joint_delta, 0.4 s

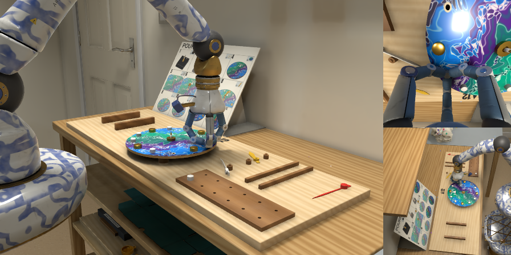R joints 5 33 -4 102 4 46 -71, 519 -65 42, -1 1 -100, 50 87 0, 9, tips 0 -12 131, 11 6 132, -11 6 131. Torso joints 490. Base. Camera -52 -783 355, 57 78 -28, 81 -59 -1

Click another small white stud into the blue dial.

R500496500498499506501491t500511492i484491487m515491487 B500500500
